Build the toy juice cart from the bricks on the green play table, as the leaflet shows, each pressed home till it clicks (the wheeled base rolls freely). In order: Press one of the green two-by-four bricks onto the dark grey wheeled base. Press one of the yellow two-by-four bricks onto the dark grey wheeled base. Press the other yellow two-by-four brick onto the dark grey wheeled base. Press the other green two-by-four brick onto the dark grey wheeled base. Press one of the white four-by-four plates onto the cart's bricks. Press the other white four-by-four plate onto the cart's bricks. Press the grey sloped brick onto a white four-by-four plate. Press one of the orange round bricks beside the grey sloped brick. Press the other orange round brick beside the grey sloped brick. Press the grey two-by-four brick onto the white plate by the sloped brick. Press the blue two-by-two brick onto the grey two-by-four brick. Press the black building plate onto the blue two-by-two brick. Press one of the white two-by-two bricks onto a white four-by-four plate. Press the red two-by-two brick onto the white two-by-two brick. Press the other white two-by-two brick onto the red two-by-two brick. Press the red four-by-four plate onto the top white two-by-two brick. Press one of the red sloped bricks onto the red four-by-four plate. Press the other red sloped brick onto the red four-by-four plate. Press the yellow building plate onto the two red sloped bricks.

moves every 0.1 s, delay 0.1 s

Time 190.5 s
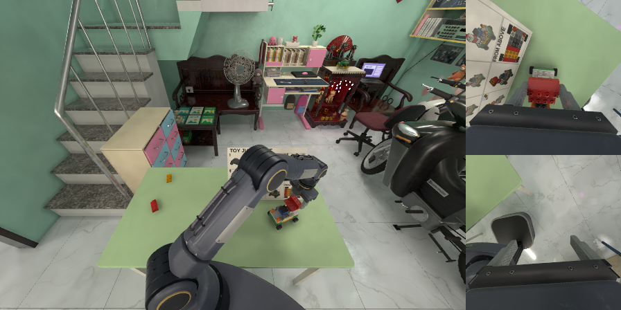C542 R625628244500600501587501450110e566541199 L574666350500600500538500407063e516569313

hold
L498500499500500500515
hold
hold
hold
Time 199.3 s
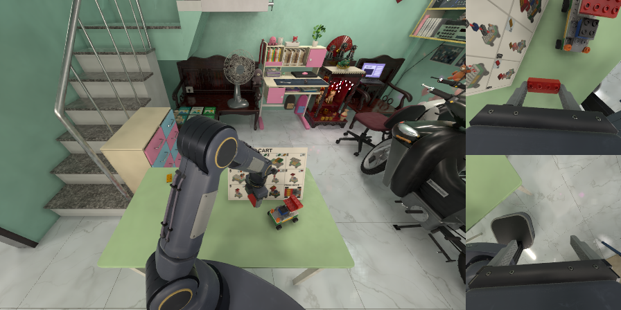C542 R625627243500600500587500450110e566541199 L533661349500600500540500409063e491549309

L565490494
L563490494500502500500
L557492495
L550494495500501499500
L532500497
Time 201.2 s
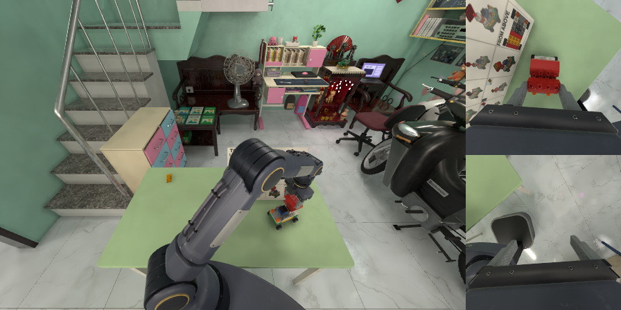C542 R625627243500600501587501450110e566541199 L566659347500600500538500408063e511560307

L500515500
L500508501
L499504500
L499503500
L499503499
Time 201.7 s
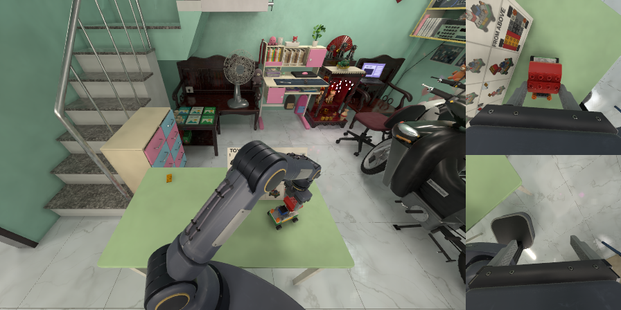C542 R625627243500600501587501450110e566541199 L566664347500600500537500407063e513563308

L499504500
L499510500
L498515500
L497516499
L496512499
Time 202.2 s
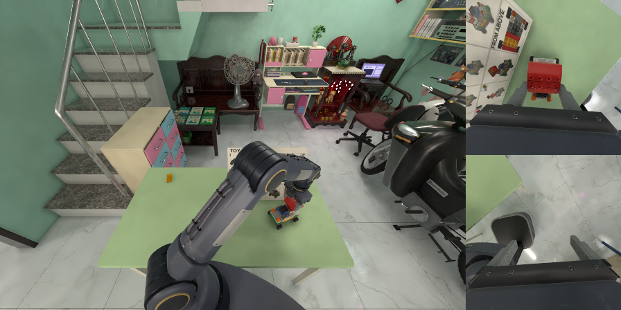C542 R625628244500600501587501451110e566541200 L567666348501600500537500407063e514564309

L496507499
L496501499
L497500499
hold
hold
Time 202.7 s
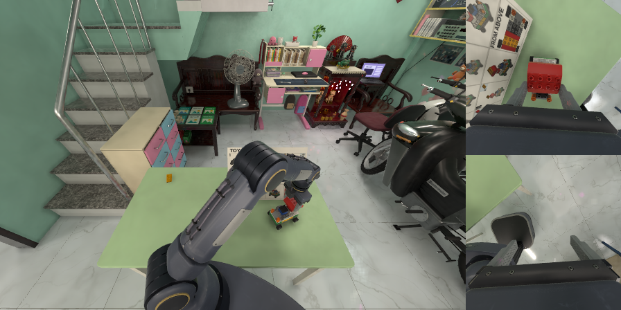C542 R625627244500600501587501450110e566541199 L566666347501600500537500407063e513563309

hold
hold
hold
hold
hold
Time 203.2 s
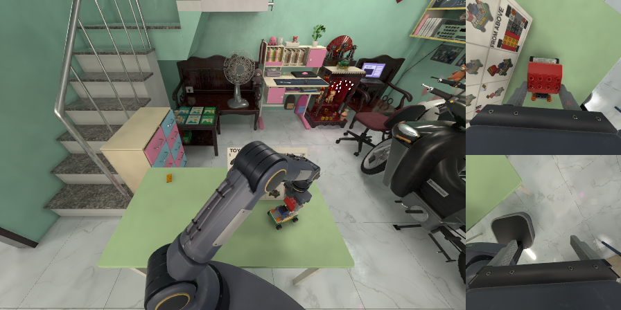C542 R625627244500600501587501450110e566541199 L566666347500600500537500407063e513563309

hold
L498500500500500500515
hold
hold
hold
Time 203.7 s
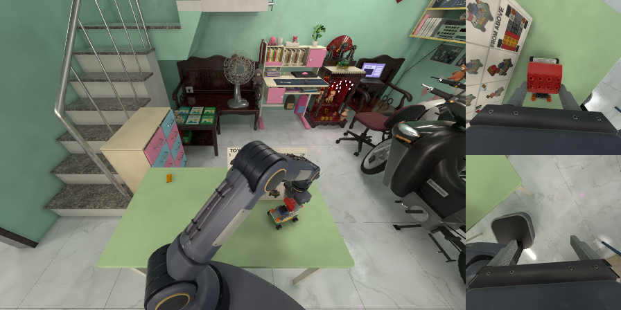C542 R625627244500600501587501450110e566541199 L566666347501600500537500407063e513563309

hold
hold
L499493499
L499484499
L493472502
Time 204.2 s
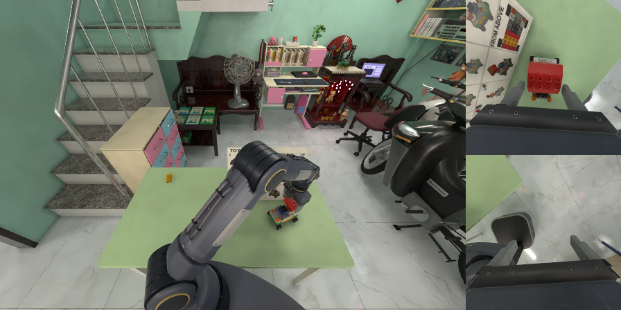C542 R625627243500600501587501450110e566541199 L566663347500600500537500407078e512562308

L481461507500500500500
L465462512e472476496
L450473518
L442486521500501500500
L439495522
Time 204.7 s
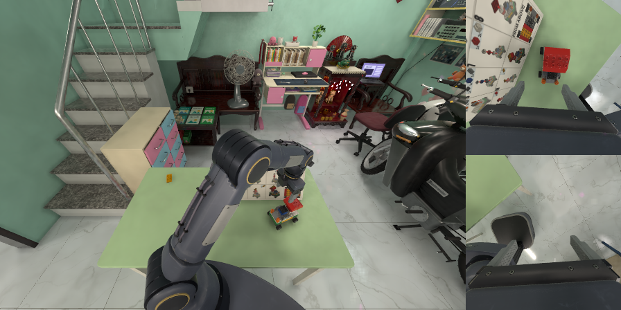C542 R625628244500600501587501450110e566541199 L550649353500600500537500407078e497551308

L439499522500501501500
L438503522500501501500
L440505522500501500500
L440507521500501500500
L439509521500501500500
